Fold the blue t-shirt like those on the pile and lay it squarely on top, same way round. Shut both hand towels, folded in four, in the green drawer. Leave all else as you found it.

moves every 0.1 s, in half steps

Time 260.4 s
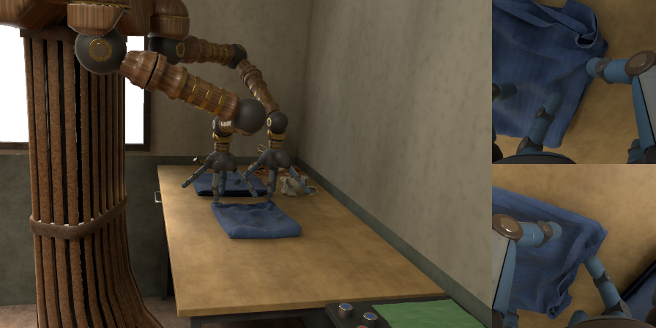C514 R477647689500600499520501598050t500465679i646500658m500535679r354500657e498550590 L530642695500600500519500598050t500535679i646500658m500465678r354500658e482514767

R498498499501500498500
L498500496
hold
hold
hold
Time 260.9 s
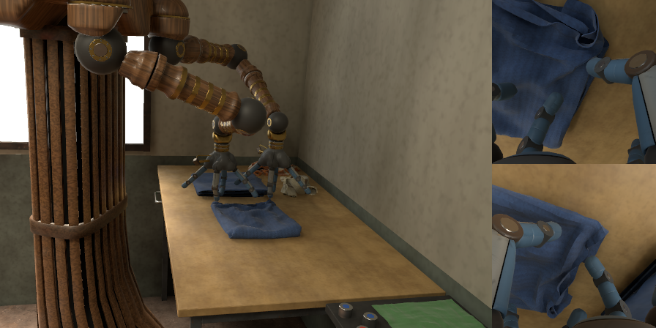C514 R477647689500600500520500598050t500465679i646500658m500535679r354500657e498550590 L530642695500600500519500598050t500535679i646500658m500465678r354500658e482515767

R498498496
R499498494 L499498494 B500500501
R500498493500502500500 L501498491500502500500 B500500503
R501498491 L501498488 B500501504
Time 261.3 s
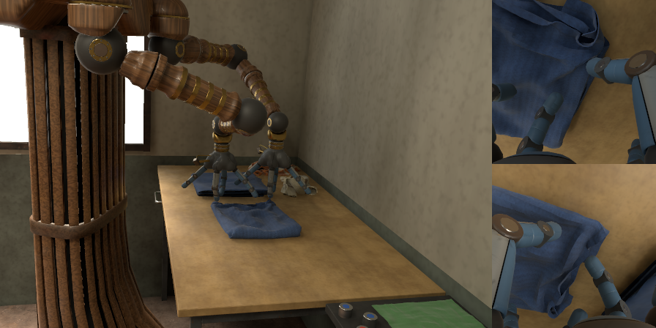C514 R477647688500600500520500598050t500465679i646500658m500535679r354500657e499550589 L530642694500600500520500598050t500535679i646500658m500465678r354500658e482515767

R502498490500502500500 L502498487500502500500 B500502505
R505500489500502500500 L504498483500502500500 B500502506
R505500486500504500500 L507498480500504500500 B500502508
R506498485500504500500e506494492 L507498476500504500500 B500502509
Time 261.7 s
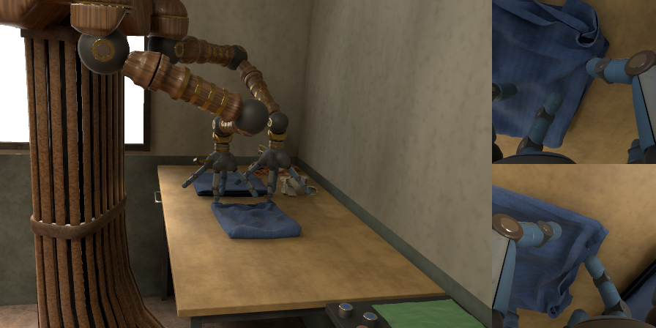C514 R477647688500600500520500598050t500465679i646500658m500535679r354500657e500551590 L530642694499600500520500598050t500535679i646500658m500465678r354500658e482516768

R507498480500504500500 L508498474500504500500 B500502511
R508498479500504500500 L508498471500504500500 B500502512
R509498477500506500500 L510496468500506500500 B500503513
R512498476500506500500 L512496465500506500500e528506481 B500503513
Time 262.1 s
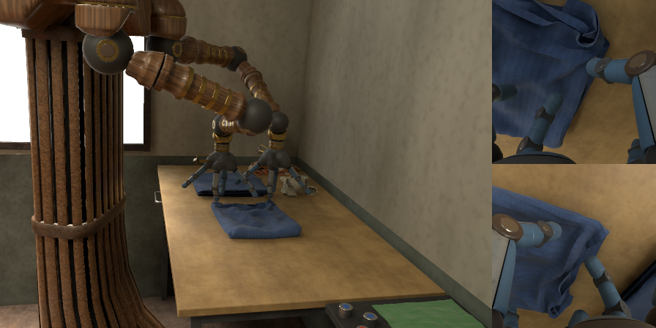C514 R477647688500600500520500598050t500465679i646500658m500535679r354500657e503550590 L530642694499600500520500598050t500535679i646500658m500465678r354500658e482517768

R512498476500506500500 L514498463500506500500e532502479 B500503515
R511498474500506500500 L513500460501506498500 B500504516
R513498470498506499500 L513498458501506498500 B500504517
R515500469498506499500 L514498456498506499500 B500504518
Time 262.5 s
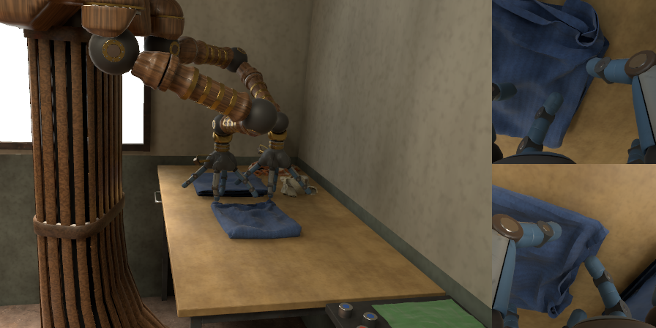C514 R478647688500600500520500598050t500465679i646500658m500535679r354500657e506550592 L530642694500600500519500598050t500535679i646500658m500465678r354500658e482518769

R515500469500508500500 L515498454498508499500 B499504519
R514498466500508500500 L516498453500508500500 B499505519
R515498464500508500500e512496469 L517498451500508500500 B500505520
R518498464500508500500 L518498449500508500500 B500505522
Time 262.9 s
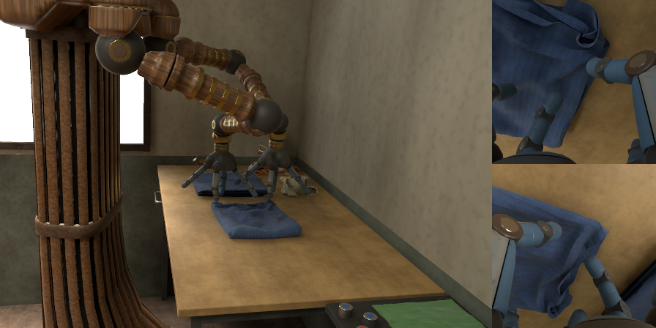C514 R477647688500600500520500598050t500465679i646500658m500535679r354500657e511551593 L530642695499600500520500598050t500535679i646500658m500465678r354500658e481521771

R518498464500508500500 L521498446500508500500e541510465 B500505522
R518500461500510500500 L519498445500510500500e542508464 B500505522
R518500461500510500500 L519498445501510498500e544508462 B500505523
R519498459498508499500 L520498443501508498500e544508462 B500505524
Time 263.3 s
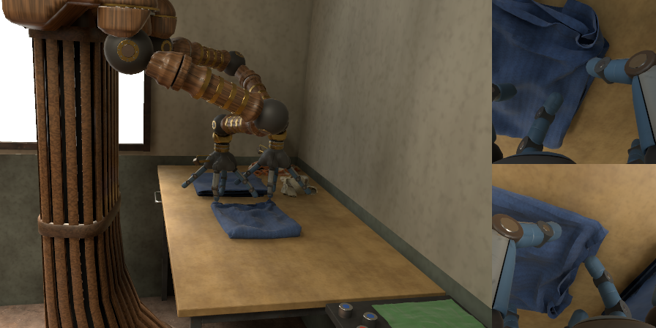C514 R477647689500600500520500598050t500465679i646500658m500535679r354500657e515550595 L530642695499600501519500598050t500535679i646500658m500465678r354500658e480522771

R519498459498508499500 L521496442500508500500 B500505524
R520498461500510500500 L521498442500510500500 B499506524
R519498459500510500500 L520498441498510499500 B499506524
R520498458500510500500 L520498441498510499500 B500506524
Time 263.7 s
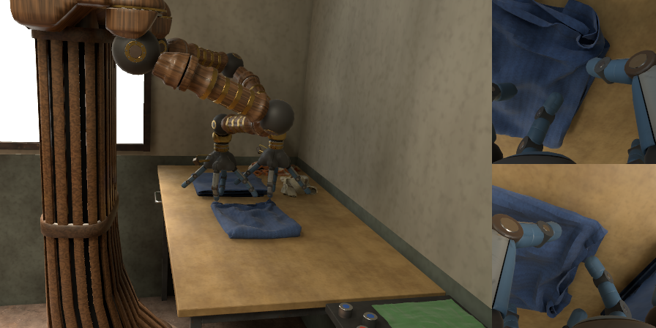C514 R477647689500600500520500598050t500465679i646500658m500535679r354500657e520551597 L530642695499600500519500598050t500535679i646500658m500465678r354500658e478525772

R520500458500510500500e511496459 L521498442501510498500 B500505525
R523500457500510500500 L522498440501510498500 B500505525
R520498458500510500500 L522498440500510500500e543508457 B500505525
R519498459497510500500 L522498440500510500500e543506457 B500506524
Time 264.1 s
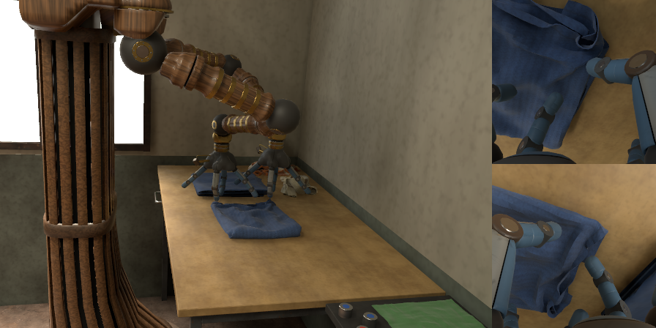C514 R477647689500600500520500598050t500465679i646500658m500535679r354500657e524551599 L530642695499600501519500598050t500535679i646500658m500465678r354500658e476526772

R519498459497508500500 L522498440498510499500e540508457 B499506524
R520498461500508500500 L520498441498508499500 B499506524
R519500459500510500500 L518498442500508500500 B500505524
R519500459500510500500 L520498443501510498500 B500505523
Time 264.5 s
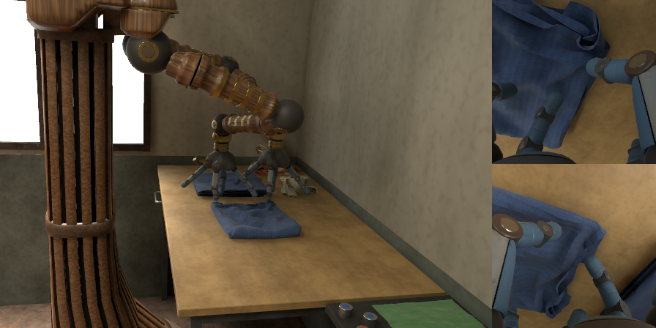C514 R477647689500600500520500598050t500465679i646500658m500535679r354500657e528550602 L529642695499600500519500598050t500535679i646500658m500465678r354500658e474528771

R520500461500508500500 L522498444501510498500 B500505523
R519498462500508500500e511494464 L521498446500508500500e534506458 B500505522
R517498465498508499500 L518498449500508500500e536502459 B500505522
R515498464498508499500 L518498449500508500500 B500505521
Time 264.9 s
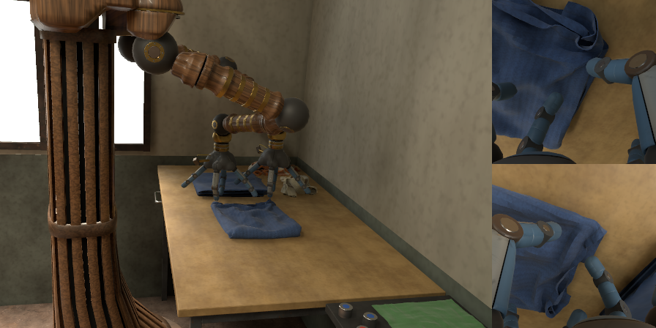C514 R477647689500600500519500598050t500465679i646500658m500535679r354500657e532550605 L530642695499600500519500598050t500535679i646500658m500465678r354500658e471529770

R517500465500508500500 L517498451498508499500 B500505520
R516498467500508500500 L518498454500508497500 B500504519
R515498469500508500500 L517498455501508498500 B499504519
R515498469500508500500 L515500454500506500500 B499504518
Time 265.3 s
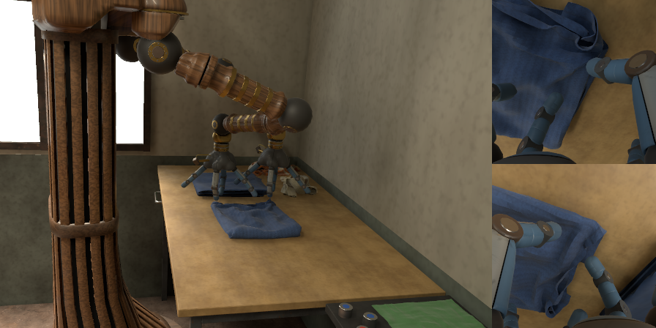C514 R477647689500600500519500598050t500465679i646500658m500535679r354500657e534550607 L529642696499600500519500598050t500535679i646500658m500465678r354500658e469531769

R513500470500506500500 L514498459500506500500e526504467 B500504517
R513500475500506500500 L514498463500506500500e525500468 B500503515
R512500476500506500500 L514498466500506500500 B500503514
R510498478498504499500 L511500466500506500500 B500503514
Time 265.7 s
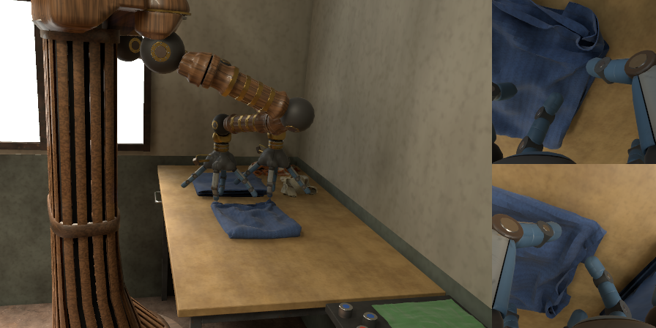C514 R477647689500600500519500598050t500465679i646500658m500535679r354500657e536550608 L529642695499600500519500598050t500535679i646500658m500465678r354500658e467531768

R509498480498504499500e507492483 L511498471501504498500 B500503513
R508500481500504500500e505492482 L507498476500504497500 B500503511
R507500483500504500500 L507498476498504499500 B500503509
R506498485500504500500 L507498480500504500500 B500502509
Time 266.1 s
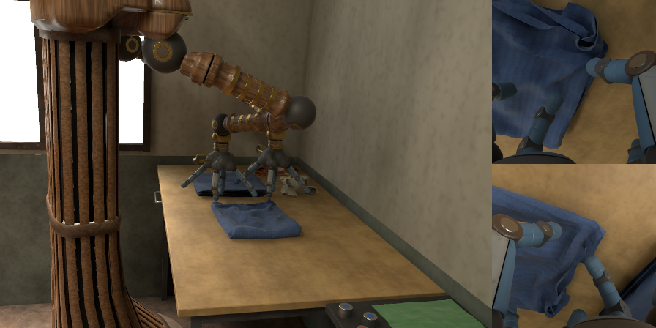C514 R477647689500600500519500598050t500465679i646500658m500535679r354500657e538548611 L529642696500600500519500598050t500535679i646500658m500465678r354500658e465532767

R504498488 L505500482 B500501508
R504498491500502500500 L504498483500502500500 B500501506
R503500492 L502498487 B500501504
R502500494500502500500 L500498493 B500501503
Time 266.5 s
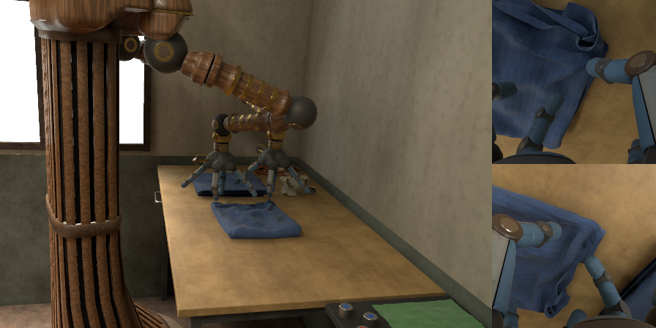C514 R477647689500600500519500598050t500465679i646500658m500535679r354500657e539548611 L529642696499600500519500598050t500535679i646500658m500465678r354500658e464533767

L499498494 B500501503
R498498499 L500498497
hold
hold
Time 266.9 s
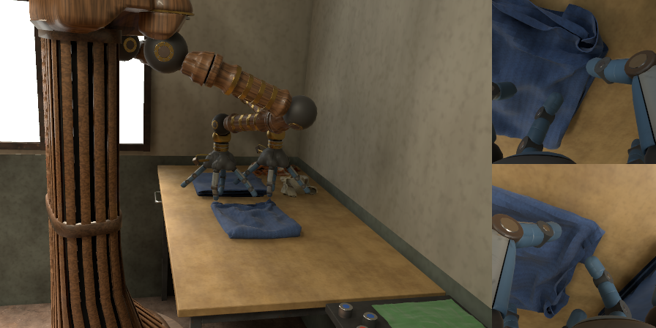C514 R477647690500600500519500598050t500465679i646500658m500535679r354500657e539548612 L529642696499600500518500598050t500535679i646500658m500465678r354500658e463533767

L498498499500502500500
hold
hold
R498504499 L497504498497500500500
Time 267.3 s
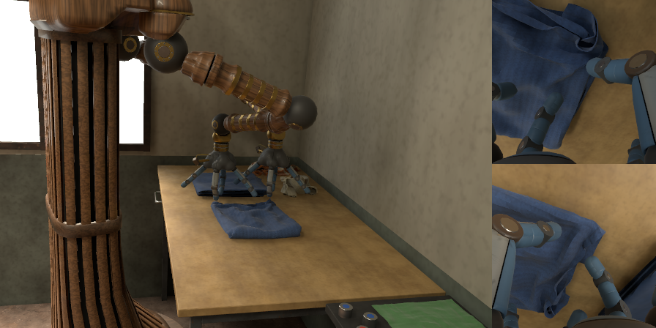C514 R477647690500600500519500598050t500465679i646500658m500535679r354500657e539548612 L529642696499600500519500598050t500535679i646500658m500465678r354500658e463533767

R500510500 L498508496493500500500
R502514501 L498512496492500501500
R502514501 L498512496492500501500
R500516500 L497514493490500500500
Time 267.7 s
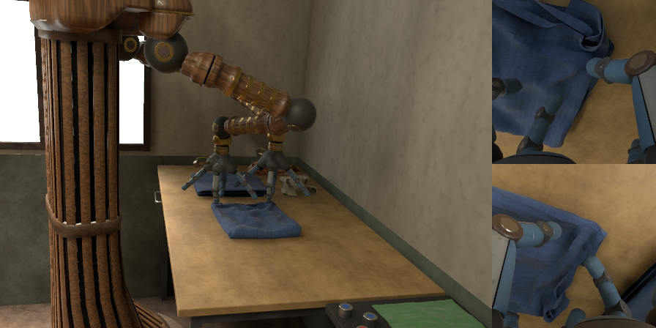C514 R477650690500600500519500598050t500465679i646500658m500535679r354500657e538550611 L529645695498600494519507598050t500535679i646500658m500465678r354500658e462536768

R501516498 L496516492489500502500
R501516498 L495516494489500502500
R500516500 L497516493487500501500
R500518500 L497516493487500501500
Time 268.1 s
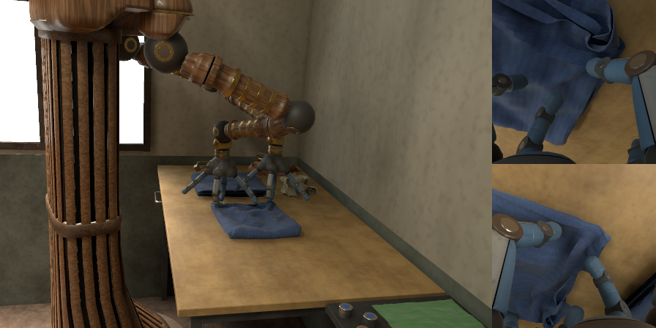C514 R478654690500600500519500598050t500465679i646500658m500535679r354500657e537552611 L529649693497599484519516597050t500535679i646500658m500465678r354500658e459541769

R502516501 L496514495489500502500
R502516501501502498500 L497514493490500500500
R503514500 L497514493490500500500
R501512498 L496512492492500501500
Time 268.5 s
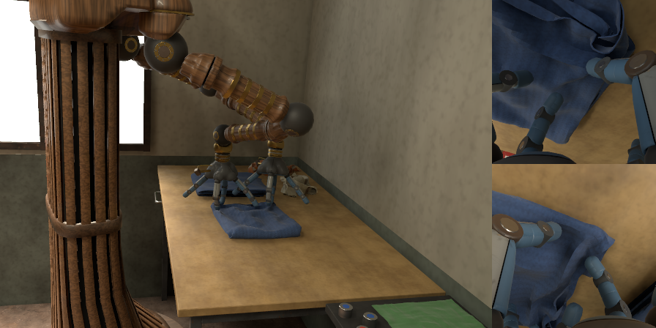C514 R479657690500600500519500598050t500465679i646500658m500535679r354500657e537554611 L529652691495597477519524595050t500535679i646500658m500465678r354500658e456547769

R500510500 L496510495494500501500e498512496
R498506499 L498506499496500499500e498504499
R498502499 Le501500498
L498498499500500500500
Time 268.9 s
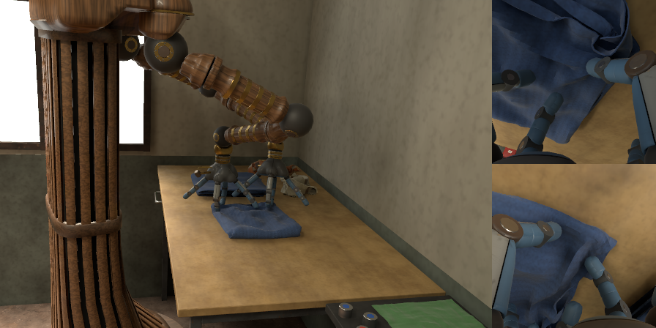C514 R479659690500600500519500598050t500465679i646500658m500535679r354500657e536554610 L529654691495597474519526595050t500535679i646500658m500465678r354500658e456547769

hold
hold
hold
R496500502 L496498502
R495500504 L495498504
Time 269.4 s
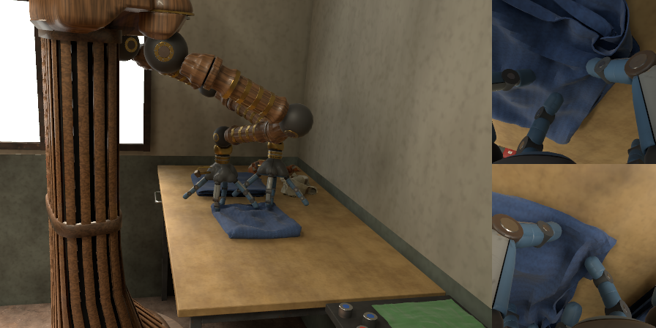C514 R479659690500600500519500598050t500465679i646500658m500535679r354500657e536555611 L528653691495597475519526595050t500535679i646500658m500465678r354500658e456547769

hold
hold
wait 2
R498502499
hold
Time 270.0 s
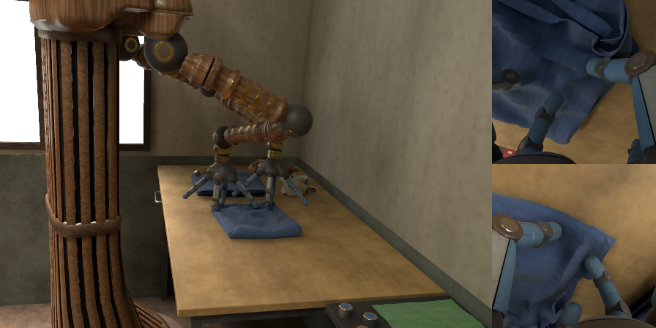C514 R479659690500600500519500598050t500465679i646500658m500535679r354500657e536555611 L528653691495597475519526595050t500535679i646500658m500465678r354500658e455547770

R498504499
hold
hold
hold
R497502500
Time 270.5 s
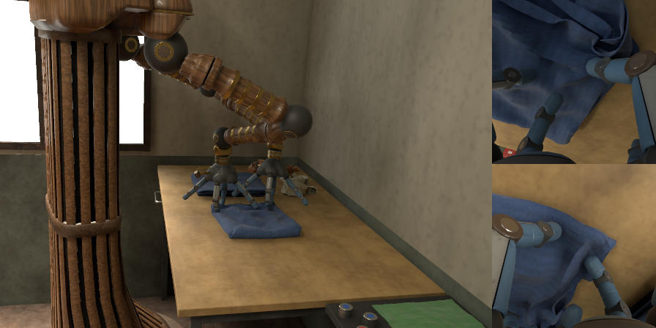C514 R479660690500600500519500598050t500465679i646500658m500535679r354500657e536555611 L528653691495597475519526595050t500535679i646500658m500465678r354500658e455547770

hold
hold
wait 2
L498498506
R498502499 L501498513
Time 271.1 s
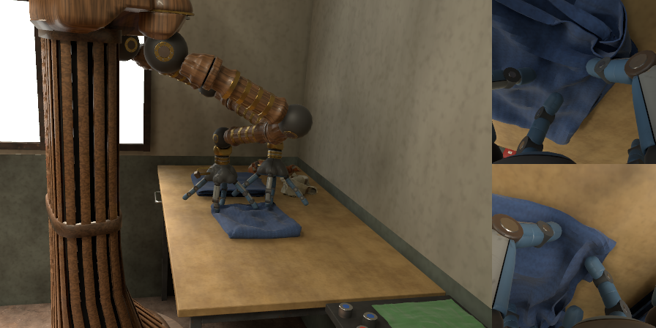C514 R479660690500600500519500598050t500465679i646500658m500535679r354500657e536555611 L528653692495597475519526595050t500535679i646500658m500465678r354500658e455547770

L501500516
L501500516
R500502500 L501500516
L502500518
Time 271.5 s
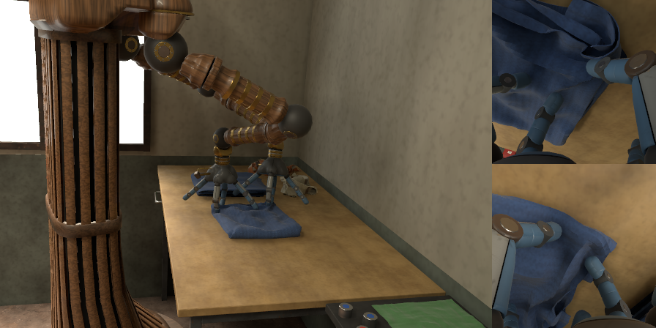C514 R479660690500600500519500598050t500465679i646500658m500535679r354500657e536555611 L529654695495597475519526595050t500535679i646500658m500465678r354500658e454547771

R497502500 L502500518
Rm499500501 L502500518
L502500518
R498502499m499501501 L501500520
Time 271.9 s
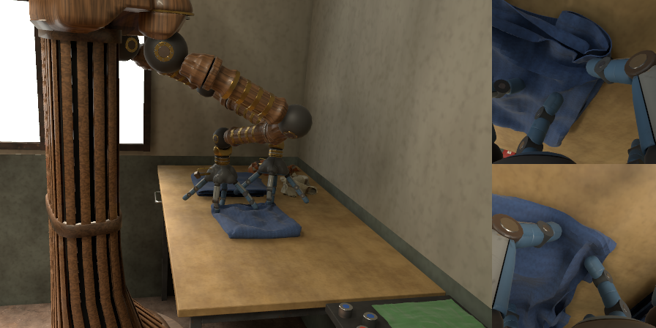C514 R479660690500600500519500598049t500465679i646500658m500534679r354500657e536556611 L530654700495597475519526595050t500535679i646500658m500465678r354500658e453548772

L501502520
L502502518
Rt500499501 L503500517
L502500518
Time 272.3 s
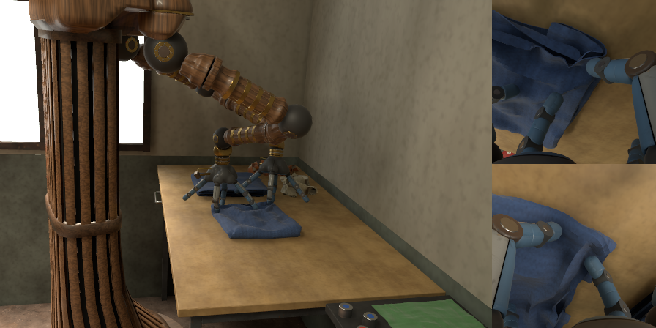C514 R479660690500600500519500598049t500465679i646500658m500534679r354500657e536556611 L531654704495597475519526595050t500535679i646500658m500465678r354500658e452548773

L500502517
R498504499 L501502516
Rm499502500 L501500516
R498502499 L501500513
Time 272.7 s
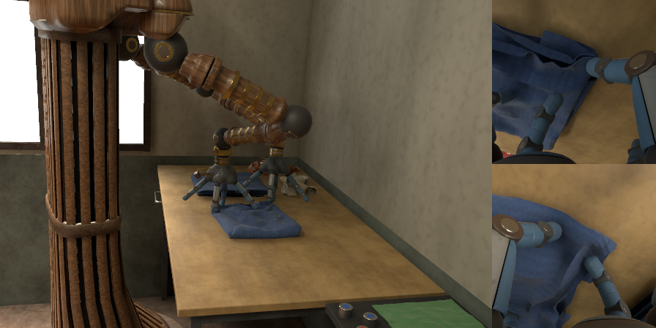C514 R479660690500600500519500598050t500466679i646500658m500535679r354500657e536556611 L531655708495597475519526595050t500535679i646500658m500465678r354500658e451548774

L500500507
hold
hold
hold
L498496496503500500500
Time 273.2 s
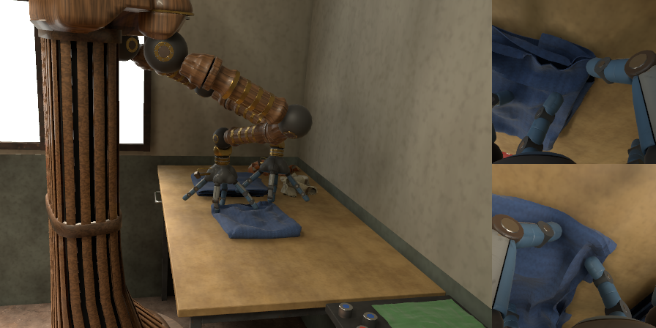C514 R479660690500600500519500598050t500466679i646500658m500535679r354500657e536556611 L531655709495597475519526595050t500535679i646500658m500465678r354500658e450548775

L497492493506500499500
L499490492507500497500
L498490489508500499500e516484491
L498492489508500499500e521482488
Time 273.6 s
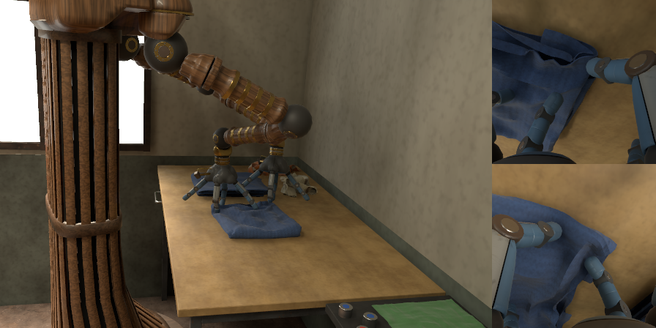C514 R479660690500600500519500598050t500466679i646500658m500535679r354500657e536556611 L531654707496598480519520596050t500535679i646500658m500465678r354500658e452546774

L498494486508500499500
Rt500498500 L497496483508500499500
L497496483510500497500
L497498483510500497500
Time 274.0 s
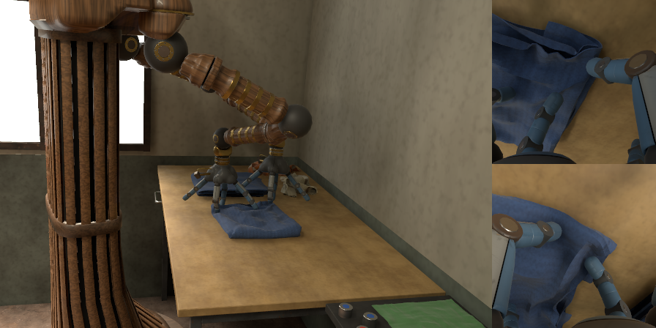C514 R479660690500600500519500598050t500465678i646500658m500535679r354500657e536555611 L531653704498599487519513597050t500535679i646500658m500465678r354500658e456543772

L497500481510500500500
L497502481510500500500
Rt500499501 L498502482510500497500
R497504500t500501500m500497499r501500501 L497504483510500497500
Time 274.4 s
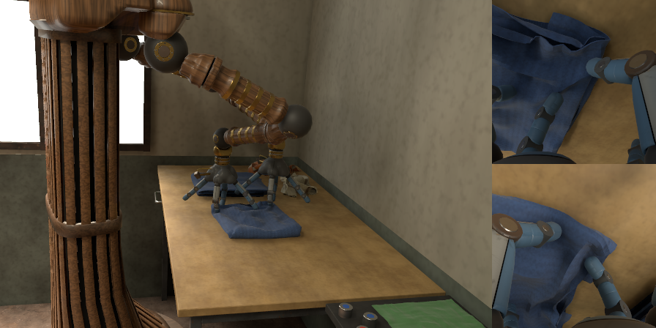C514 R479660690500600500519500598050t500465678i646500658m500535679r354500657e536556611 L531654700499600494519506598050t500535679i646500658m500465678r354500658e459541768

Rt500505498i497500503m500491497r503500503 L496506488508502499500
R498502499t500508497i492500507m500487495r507500506 L496510492506502499500
Ri491500508m500490496r508500506 L498516496506500499500
Rt500503499i491500507m500496498r508500506 L498520496
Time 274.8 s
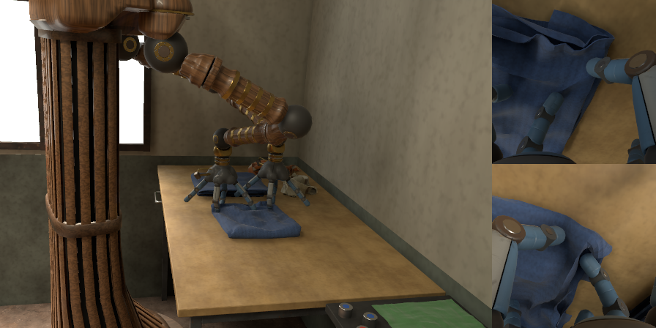C514 R479661690500600500519500598033t500472676i639500664m500524674r361500663e536556611 L531657699500600499520501598050t500535679i646500658m500465678r354500658e462542765

Rt500500501i491500506m500501501r508500506 L498520496503500500500
R497502500t500498501i495500504m500504502r508500505 L497512498
Rt500498502i496500503m500504503r507500505
Ri499500501m500504502r504500503 L499498502501500498500m500500501
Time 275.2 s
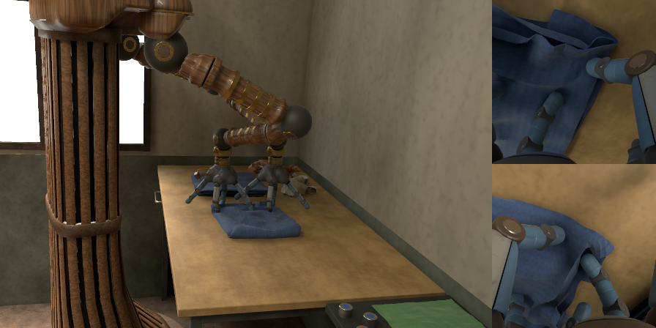C514 R479661690500600500519500598036t500471677i632500669m500527676r370500669e535556611 L531659698500600500520500598049t500534679i646500658m500465678r354500658e462544763

Rt500497502i505500496m500504502r499500500
Rt500498501i509500493r495500497 L497500500
R498504499i510500492r493500496
Rt500498501i509500493r493500495
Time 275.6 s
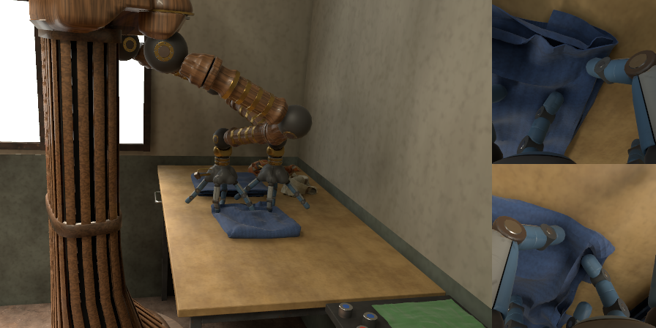C514 R479661690500600500519500598038t500471677i635500667m500528677r364500666e535556611 L531659699500600500520500598049t500534679i646500658m500465679r354500658e462544763

R497502500r495500496
Ri507500494r496500497 L497500500
Rr496500497 Lt500501500
Rt500497501i503500497
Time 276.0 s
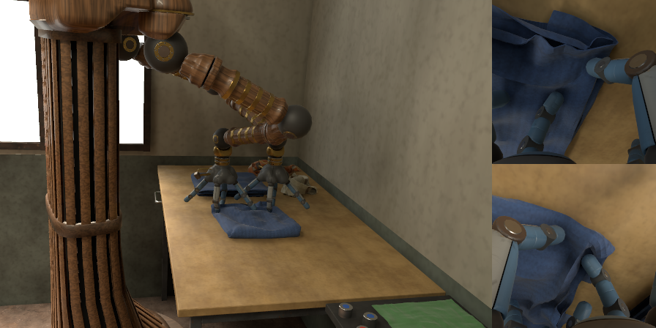C514 R479661690500600500519500598038t500471677i640500663m500528677r358500662e535556611 L531659699500600500520500598049t500535679i646500658m500465679r354500658e462544763

Rr497500498
hold
hold
R498504499r500500499 L497500500
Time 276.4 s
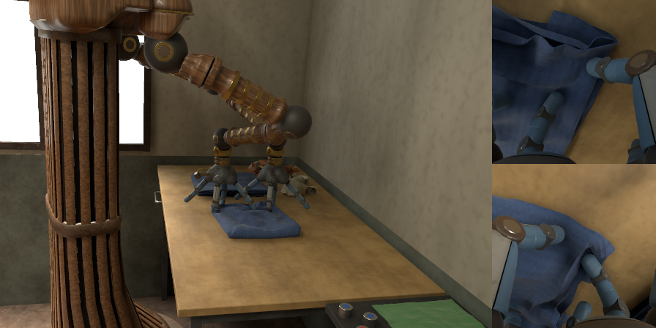C514 R479661691500600500519500598039t500470677i639500663m500528677r357500660e535556611 L531659699500600500520500598050t500535679i646500658m500465679r354500658e462544763

L497502500m500499499
R498502499i505500496
Rr499500500
L498502499
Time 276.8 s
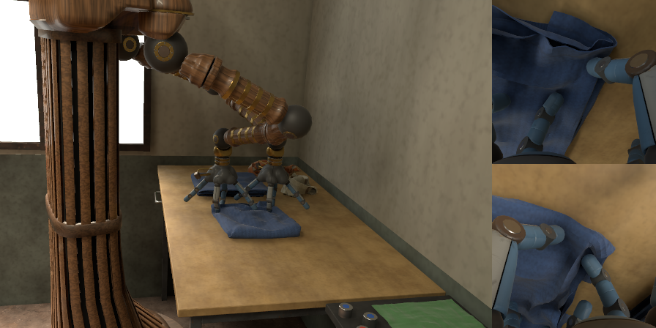C514 R479661690500600500519500598039t500470677i642500661m500528677r356500659e535556611 L531660699500600500520500598050t500535679i646500658m500465678r354500658e462544763

Lt500497499i499500501m500503499r501500501
Rr501500500 Lt500494497i496500503m500508497r504500504
Rr499500499 Lt500491496i492500507m500512495r507500506
L499502502i492500507r508500507
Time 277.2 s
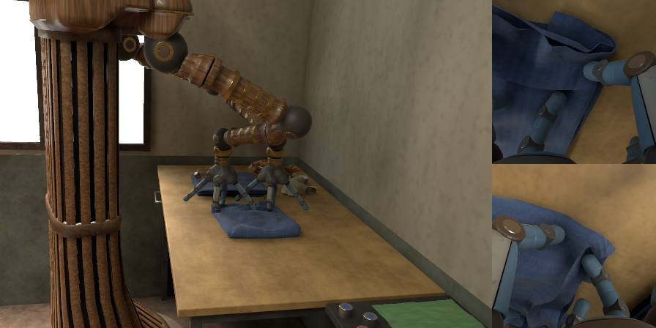C514 R479661690500600500519500598039t500470677i644500660m500528677r357500660e535556611 L531660699500600500520500598035t500528676i641500662m500473675r359500662e462544763

R498504499r499500500 Lt500496499i492500506m500507498r508500506
L498500499t500499500i492500506m500502500r508500506
Rr501500501 L498500499t500501501i492500506m500498502r508500506
Lt500502502i492500505m500496503r508500505
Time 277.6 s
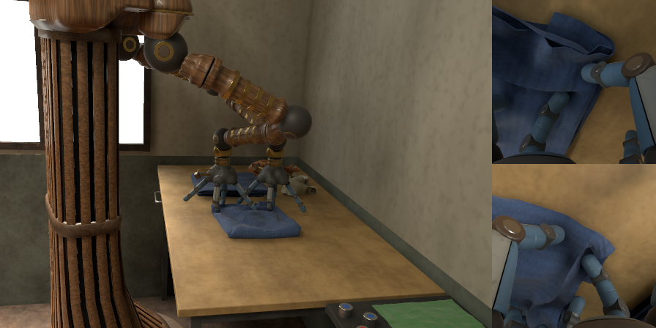C514 R479661690500600500519500598038t500470677i644500660m500528677r357500661e535556611 L531661699500600500520500598030t500526675i633500668m500477674r367500668e462544763

Rr498500498 Lt500503502i497500502m500495503r504500502
Li503500498m500495503r498500498
Lt500502501i504500497r498500498
Li505500496m500496502r496500497
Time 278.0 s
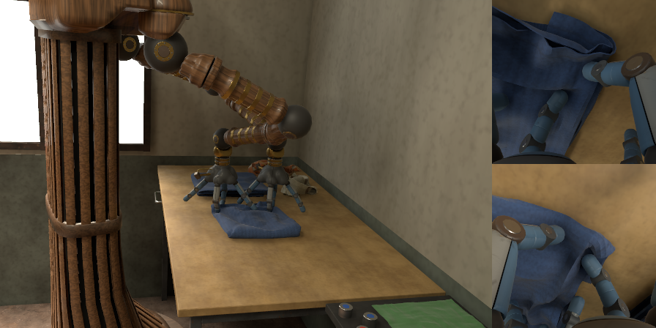C514 R479661690500600500519500598038t500470677i644500660m500528677r358500661e535556611 L531661699500600500520500598035t500528677i632500669m500474676r369500669e462544763

Li506500495r496500497
Lt500502501i505500496r494500496
Li504500497m500496502r494500496
L498502499i503500498r495500496
